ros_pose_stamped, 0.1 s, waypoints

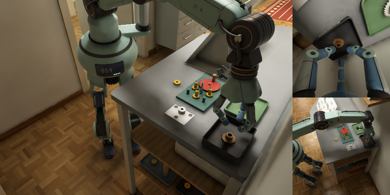R 621 330 77, 14 7 -99, 42 90 13, 33, tips 0 -25 146, 21 13 146, -21 12 146. Base. Camera 958 10 510, -74 14 -65, 20 98 -1
pose: {position: {x: 0.6210, y: 0.3300, z: 0.0766}, orientation: {x: 0.217, y: 0.973, z: 0.052, w: 0.062}}
gripper: {position: 0.0332}
thumb: {thumb_x: 0.0000, thumb_y: -0.0247, thumb_z: 0.1464}
index: {index_x: 0.0212, index_y: 0.0127, index_z: 0.1463}
middle: {middle_x: -0.0212, middle_y: 0.0122, middle_z: 0.1464}
base: {forward: 0.0000, left: 0.0000, turn_left: 0.000}

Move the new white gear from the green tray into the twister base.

pose: {position: {x: 0.6090, y: 0.3444, z: 0.0860}, orientation: {x: 0.219, y: 0.973, z: 0.048, w: 0.059}}
gripper: {position: 0.0341}
thumb: {thumb_x: 0.0000, thumb_y: -0.0255, thumb_z: 0.1464}
index: {index_x: 0.0217, index_y: 0.0128, index_z: 0.1463}
middle: {middle_x: -0.0218, middle_y: 0.0125, middle_z: 0.1464}
base: {forward: 0.0000, left: 0.0003, turn_left: 0.000}
